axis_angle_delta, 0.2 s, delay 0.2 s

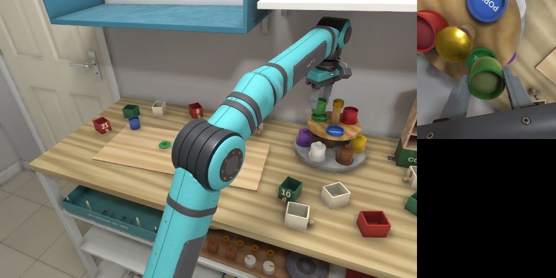R 728 -518 175, 0 1 -100, -59 81 1, 44. Camera -154 -244 641, 82 10 -57, 8 -100 -6

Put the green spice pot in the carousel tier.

position: 0.1 -0.9 -0.4; rotation: -0.35 0.23 0.91 0.6; gripper: 3.4
